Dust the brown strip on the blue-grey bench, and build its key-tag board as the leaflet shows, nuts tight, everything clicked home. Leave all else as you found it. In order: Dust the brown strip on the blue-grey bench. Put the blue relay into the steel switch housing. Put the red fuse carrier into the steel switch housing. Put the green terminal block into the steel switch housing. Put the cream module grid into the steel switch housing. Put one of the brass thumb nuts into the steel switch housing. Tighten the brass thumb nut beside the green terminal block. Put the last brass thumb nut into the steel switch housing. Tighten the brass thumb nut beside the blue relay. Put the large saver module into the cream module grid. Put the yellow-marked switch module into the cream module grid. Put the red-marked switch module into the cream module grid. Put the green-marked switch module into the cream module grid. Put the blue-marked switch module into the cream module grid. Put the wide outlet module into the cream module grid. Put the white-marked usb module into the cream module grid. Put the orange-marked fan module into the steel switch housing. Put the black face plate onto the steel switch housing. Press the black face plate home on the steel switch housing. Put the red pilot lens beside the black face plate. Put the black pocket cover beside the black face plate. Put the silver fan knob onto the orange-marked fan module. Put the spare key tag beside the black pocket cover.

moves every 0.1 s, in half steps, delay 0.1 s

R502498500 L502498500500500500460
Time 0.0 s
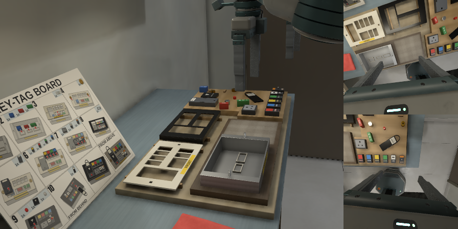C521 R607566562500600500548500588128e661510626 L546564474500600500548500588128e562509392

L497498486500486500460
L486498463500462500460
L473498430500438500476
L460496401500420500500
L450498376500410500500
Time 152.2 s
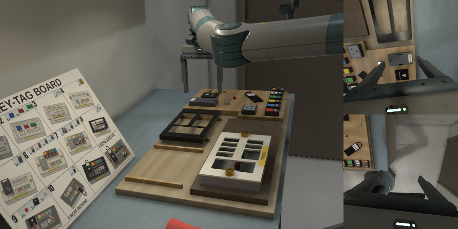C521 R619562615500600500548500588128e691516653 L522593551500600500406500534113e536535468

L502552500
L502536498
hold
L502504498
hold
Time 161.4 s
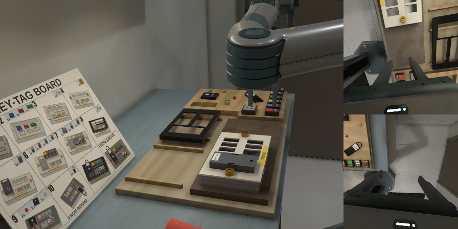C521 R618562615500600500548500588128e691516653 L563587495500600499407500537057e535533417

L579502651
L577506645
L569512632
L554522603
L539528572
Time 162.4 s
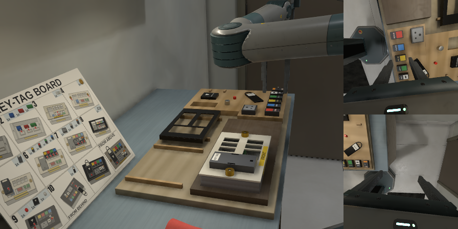C521 R618562615500600500548500588128e691516653 L584592535500600500407500537057e536536466

hold
hold
L499498494
hold
hold
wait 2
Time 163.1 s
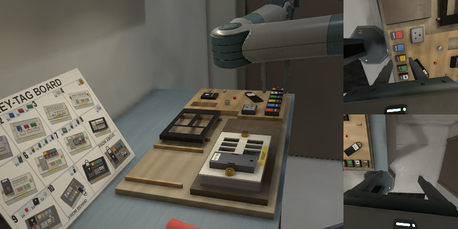C521 R618562615500600500548500588128e691516653 L583592535500600500407500537057e535536466

L502522498
L502542496
L502556496
L500554496
L502538496
hold
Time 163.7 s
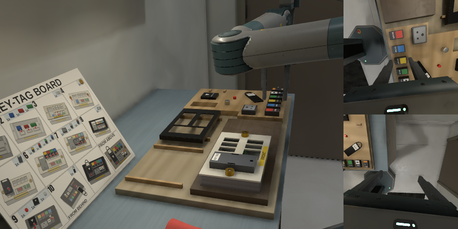C521 R618562615500600500548500588128e691516653 L583599535500600500407500537057e536541465

hold
hold
hold
L500498498500500502473
hold
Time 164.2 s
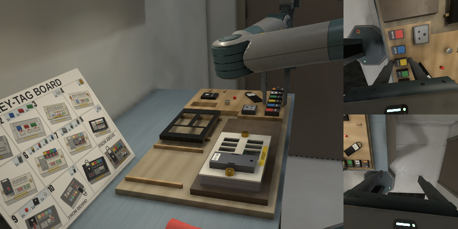C521 R618562615500600500548500588128e691516653 L583602535500600500407500537057e536542465

hold
hold
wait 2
L502462498
L499426494
L483394470
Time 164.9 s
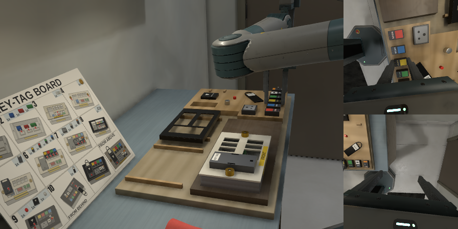C521 R618562615500600500548500588128e691516653 L583601535500600500407500537044e536542465

L464392437
L440414397
L423444369e482466341
L413470352e492480314
L410486346
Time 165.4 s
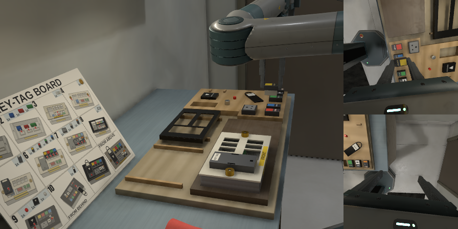C521 R618562615500600500548500588128e691516653 L575583522499600501407499537044e533530450

L410494346
L410498344
L408498344
L408498342
L408500344
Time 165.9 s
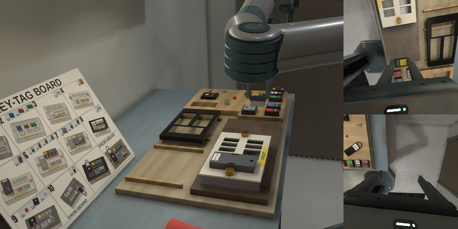C521 R618562615500600500548500588128e691516653 L557582491500600501407500537044e537530410

L408498344e579496343
L408500344e584490357
L408500346
L413504352
L420508363
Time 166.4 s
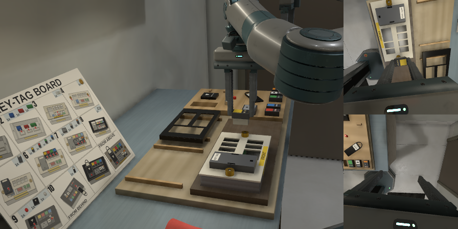C521 R618562615500600500548500588128e691517653 L538582460500600501407500537044e553529378

L435516388
L452520418
L471516453
hold
hold
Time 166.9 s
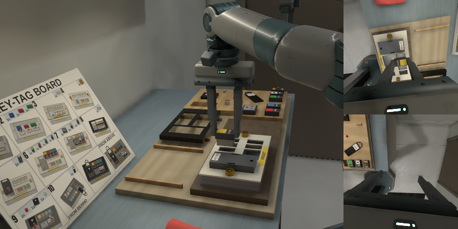C521 R618562614500600500548500588128e691517653 L525585439500600501407500537044e564530364

hold
hold
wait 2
L504498504
hold
hold
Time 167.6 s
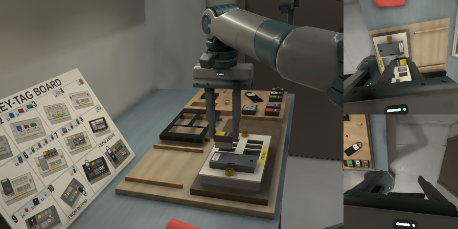C521 R618562614500600500548500588128e691517653 L524585438499600500407499537044e565530364

hold
hold
L502512500
L502526500500500498500
L502536500
L502534500
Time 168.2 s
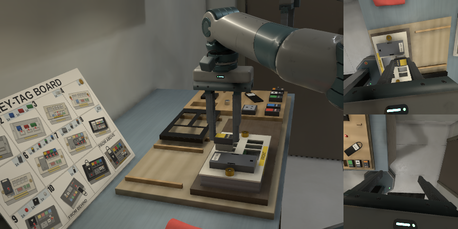C521 R618562614500600500548500588128e691516653 L524588438500600500407500537044e565530364

L502524500
hold
hold
L504500500502500500500
hold
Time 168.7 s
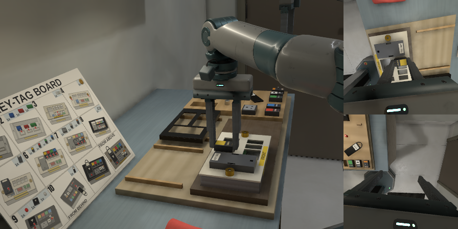C521 R618562614500600500548500588128e691516653 L524592438500600500407500537044e565531364

hold
hold
L502508502
L502520502
L502532502
L502536502
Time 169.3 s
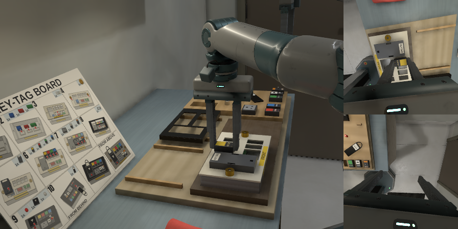C521 R618562614500600500548500588128e691516653 L524593438500600500407500537044e565531364

L502528500
hold
L502508500
L502500500
L502496500
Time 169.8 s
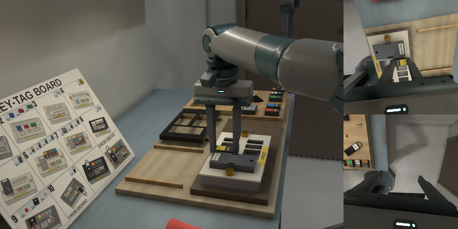C521 R619562615500600500548500588128e691517653 L524595438500600500407500536044e565532364

hold
hold
hold
hold
L502496502500500500510
L502496502500500500506
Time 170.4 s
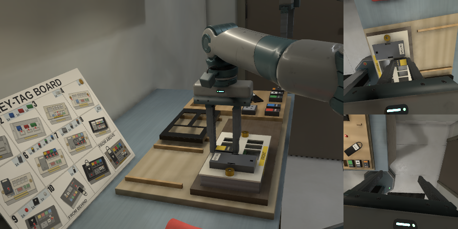C521 R618562614500600500548500588128e691517653 L524595438500600500407500537044e565532364

hold
hold
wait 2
L502478500
L504458504
L523450530e480486520
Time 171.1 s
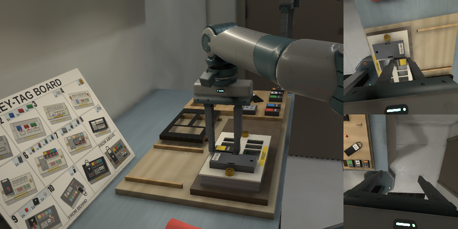C521 R618562614500600500548500588128e691516653 L524595439500600500407500537050e565532364

L544458562
L568474596
L580486621500500500507
L589492632
L594496635e420506608
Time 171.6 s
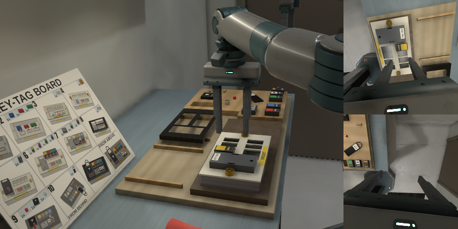C521 R618562614500600500548500588128e691516653 L533587451500600500407500536057e558531371

L596498635
L596498635
L594498635
L594498635
L594500635e440508669
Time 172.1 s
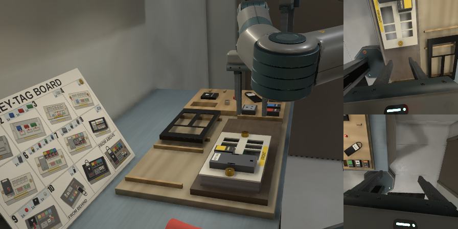C521 R618562615500600500548500588128e691516653 L551587479500600500407500536057e542533395

L594502635e451506674
L589508628e464506668
L582512614
L565522588
L546528562
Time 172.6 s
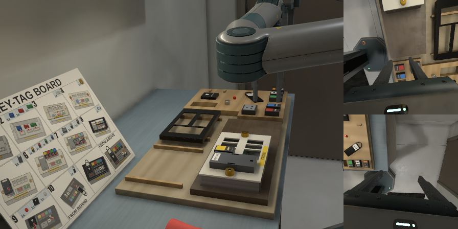C521 R618562615500600500548500588128e691516653 L569588505500600500407500536057e533534430

L525522534
L512512515
hold
hold
hold
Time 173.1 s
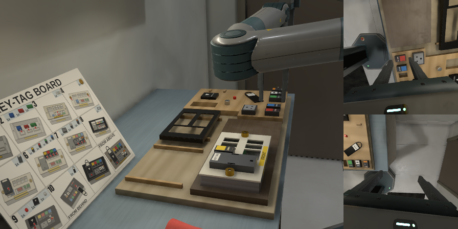C521 R618562615500600500548500588128e691516653 L575592514500600500407500536057e533537441

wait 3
L500500496
hold
hold
L502498496
hold
hold
L504520498
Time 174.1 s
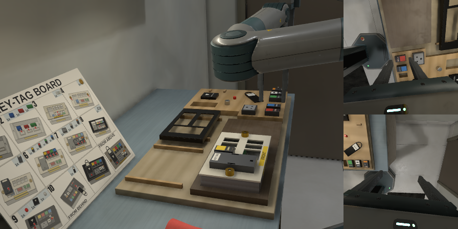C521 R618562615500600500548500588128e691516653 L575592513500600500407500536057e533537441

L504542498500502500500
L504556496
L502554498
L502536498
hold
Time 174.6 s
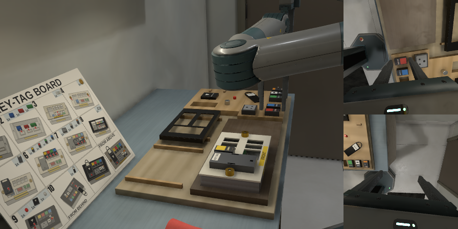C521 R618562615500600500548500588128e691516653 L575600513501600500407501537057e533542440

hold
L502500498
hold
hold
L500500496500500502473
hold
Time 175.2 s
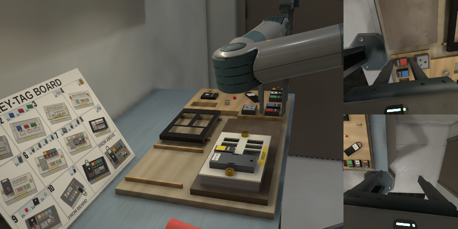C521 R618562615500600500548500588128e691516653 L575602513500600500407500537056e533544440

hold
L502500498
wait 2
L502462498
L497426494
L481394472
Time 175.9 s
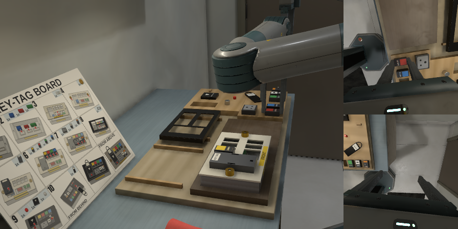C521 R618562615500600500548500588128e691516653 L575601513500600500407499537044e533543440

L462390441
L436414404e508438375
L417442376e520462335
L404470359e536484314
L399486351e552498312
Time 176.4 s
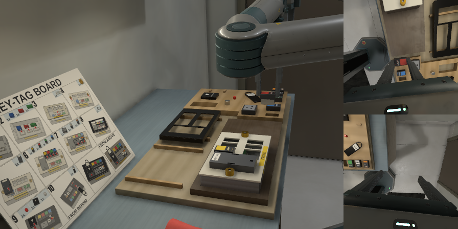C521 R618562615500600500548500588128e691515653 L567583501500600501407499537044e534530424

L397492351e563502323
L399496351498498500500e572498336
L399500351e577500350
L399500351e581496365
L403504357
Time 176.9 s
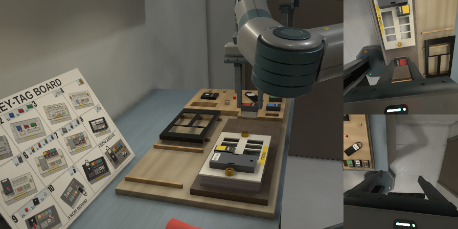C521 R618562615500600500548500588128e691516653 L546581472501600501407500537044e546530388

L411508368
L427516393
L446522421
L469518455
hold
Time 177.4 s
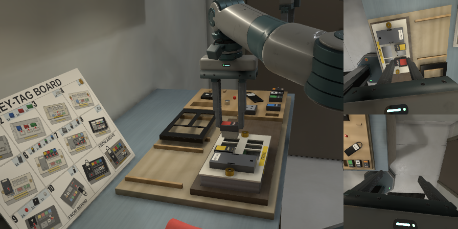C521 R618562614500600500548500588128e691516653 L529583447501600501407500537044e560530369

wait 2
L502498500
hold
L502506502500498500500
L504520504
L504532504
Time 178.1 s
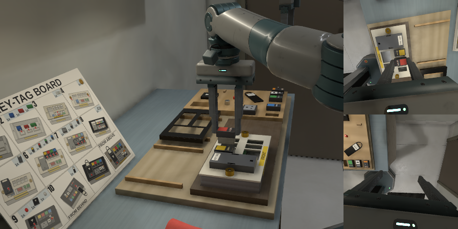C521 R618562614500600500548500588128e691516653 L527585444500600500407500536044e561530368

L504536504
L502530502
hold
L502506500
hold
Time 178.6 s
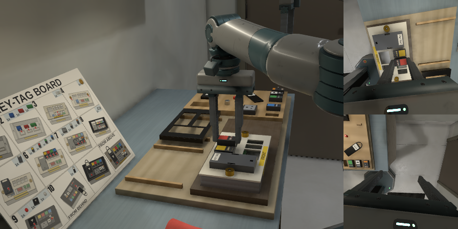C521 R618562614500600500548500588128e691516653 L527591445500600500407500536044e561532368

L502500500502500500500
hold
hold
L502510500
L502520500
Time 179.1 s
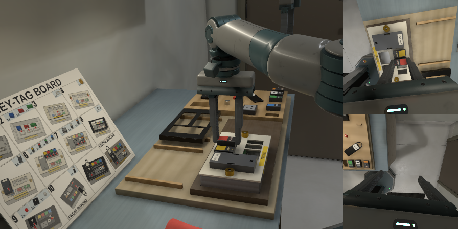C521 R618562614500600500548500588128e691516653 L527592445500600501407500536044e561532367

L502532500
L502536500
L502530500
L502522500
L502510500
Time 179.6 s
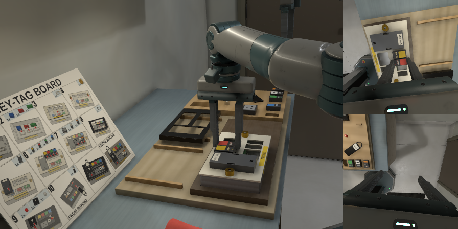C521 R619562615500600500548500588128e691516653 L527595445499600501407499536044e562533367

L502500500
L502498500
hold
hold
hold
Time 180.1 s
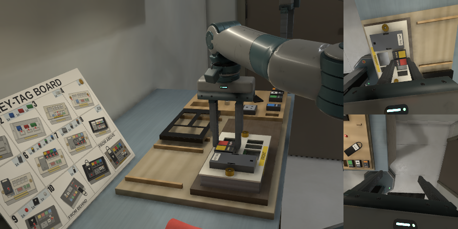C521 R618562615500600500548500588128e691516653 L527595445500600501407500536044e562533367

hold
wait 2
L502498500500500500510
L502498500500500500506
hold
hold
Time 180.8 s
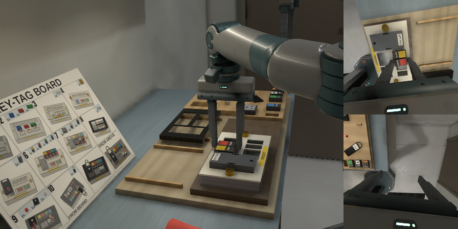C521 R618562615500600500548500588128e691516653 L527595445500600501407500536050e562533367

hold
hold
hold
hold
L504498502
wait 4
L502476500
L505458506
L519450532
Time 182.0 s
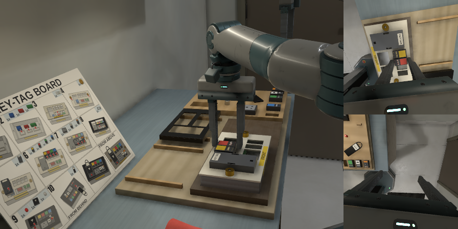C521 R618562615500600500548500588128e691516653 L527594445500600501407500536050e562533367

L541460564e459492548
L562476600e441500572
L575486623500500500507e429502592
L584492636
L586496640
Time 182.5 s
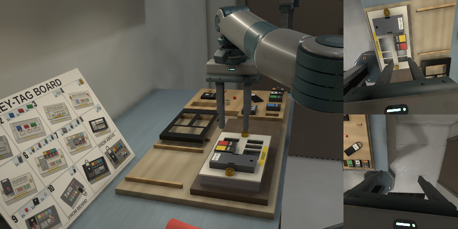C521 R618562614500600500548500588128e691516653 L535587459500600500407499536052e554532376

L588496642
L588498642
L588498642
L588498642e447504674
L588498642e457500677
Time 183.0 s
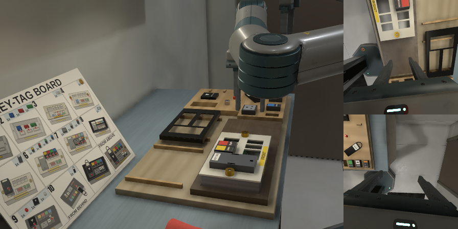C521 R618562615500600500548500588128e691517653 L552587487499600500407499536057e539534405

L588498640e470498680
L586500640e482502681
L586498640e494502680
L586500640e508502682
L586502640e520502677
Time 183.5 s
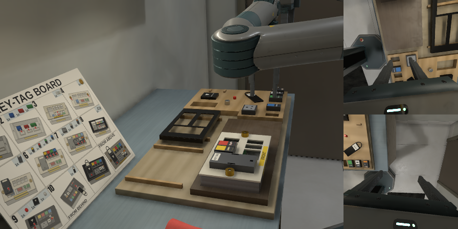C521 R618562615500600500548500588128e691516653 L569587516500600500407500536057e532534441

L584506632
L574512619
L559522593
L541528564
L523522534
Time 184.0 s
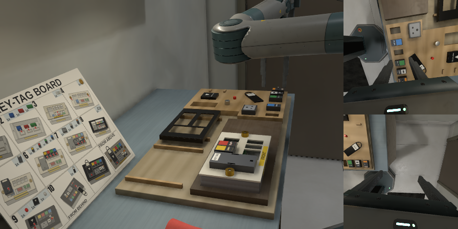C521 R619562615500600500548500588128e691516653 L585589542500600500407500536057e537534474

hold
hold
L502500500
hold
hold
L502520496500502500500
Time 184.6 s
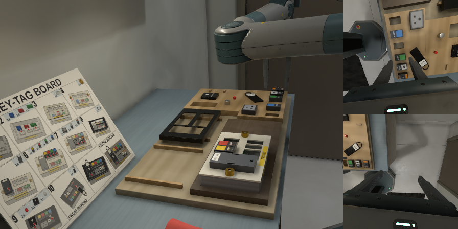C521 R618562615500600500548500588128e691516653 L588592547500600501407500536057e539536478

L501542494
L501556492498504498500
L499554494
L500536496
L500518498
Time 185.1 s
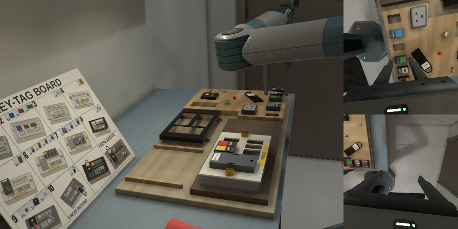C521 R618562615500600500548500588128e691516653 L588599546501600500407501537057e540541478

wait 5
L502498496
hold
hold
hold
L500498496500500502473
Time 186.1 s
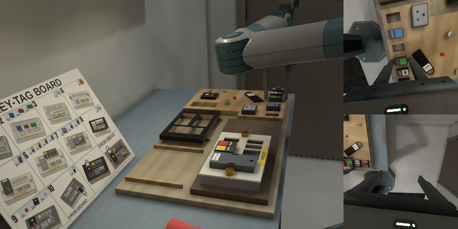C521 R618562615500600500548500588128e691516653 L588602546501600500407501538057e540543477

hold
hold
L502500498
hold
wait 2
L502462498
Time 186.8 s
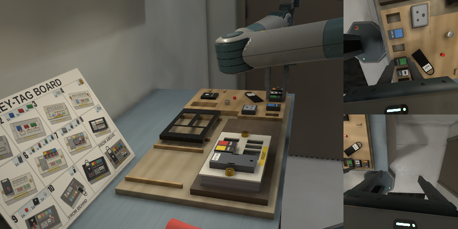C521 R618562615500600500548500588128e691516653 L588602546500600500407500538045e540543477

L497426494
L483394472e483426476
L466392439e471400435
L442414401e465414387
L425440373500498498500e465440349
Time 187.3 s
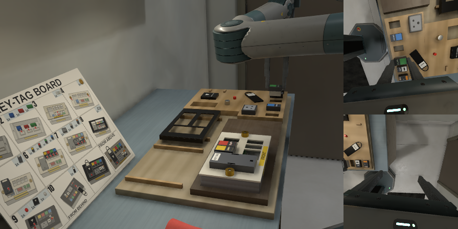C521 R619563615500600500548500588128e691516653 L586589543500600500407500538045e538533474

L415468356
L409486348
L408494346
L408498346
L410498346
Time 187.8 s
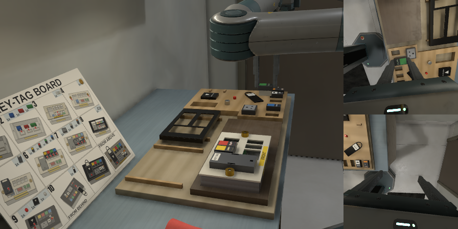C521 R618562615500600500548500588128e691516653 L569581516501600501407500537045e532526440

L408500346
L408500346e546504319
L408500346e559500327
L408498346
L411500348
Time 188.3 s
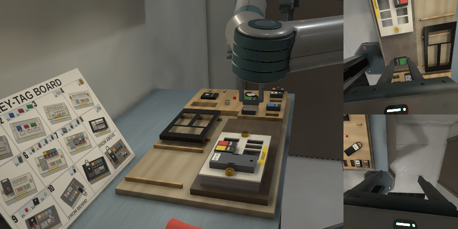C521 R618562615500600500548500588128e691516653 L550582486501600500407501537045e539528402

L413504356
L420508365
L437516392
L454520420
L473516454
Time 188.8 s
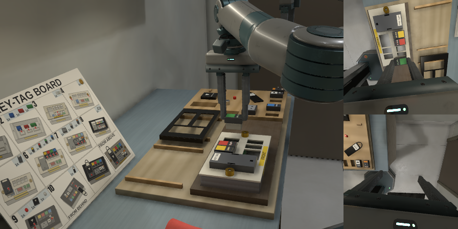C521 R618562614500600500548500588128e691516653 L533583457501600500407501537045e554529376

L488508477
hold
hold
hold
hold
hold
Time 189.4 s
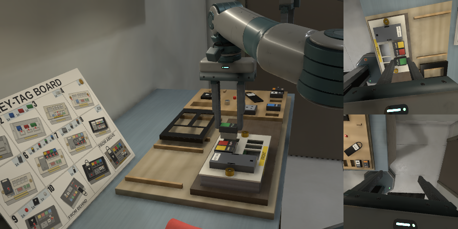C521 R618562614500600500548500588128e691516653 L529585451500600500407501537045e557529372

L502498502
L502498504
hold
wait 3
L502512502
L504526502502498502500
